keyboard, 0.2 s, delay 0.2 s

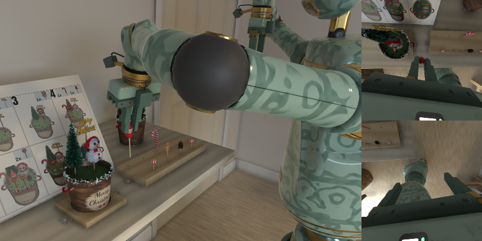R 255 118 989, 0 100 0, 45 0 90, 110. L -110 257 655, -16 97 19, 74 -1 67, 15. Camera 1289, 2 34 94, 100 -5 0

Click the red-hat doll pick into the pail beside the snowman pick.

L> a30 r3 s25 x15
